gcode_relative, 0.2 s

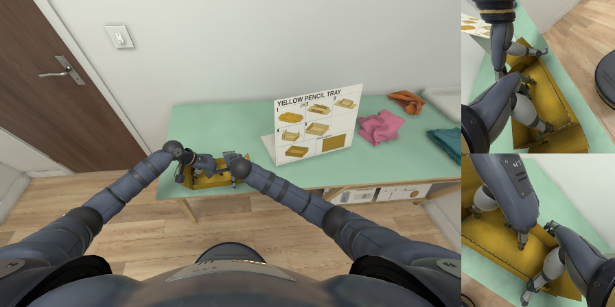R 481 4 24, 0 0 -100, 97 23 0, 96, tips 15 -35 108, 21 128 108, 4 113 121, -12 120 113, -28 112 97. L 464 97 12, 1 0 -100, -15 99 0, 70, tips 16 11 122, 16 -104 124, 6 -44 75, -10 -40 66, -22 -39 60. Base. Head 0 55. Camera 120 0 675, 58 0 -82, 0 -100 0

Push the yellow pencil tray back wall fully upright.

T1 G91 G1 X-1.1 Y-0.2 Z1.9 A0.0 B-0.1 C-0.8 S96.0
T1 M100 (thumb) 0.2 2.0 1.5
T1 M100 (index) 0.0 -2.7 2.0
T1 M100 (middle) 0.0 -2.6 1.8
T1 M100 (ring) 0.0 1.8 -0.6
T1 M100 (little) 0.0 -2.1 1.2
T2 G91 G1 X0.0 Y0.0 Z0.0 A0.0 B0.0 C0.0 S55.1
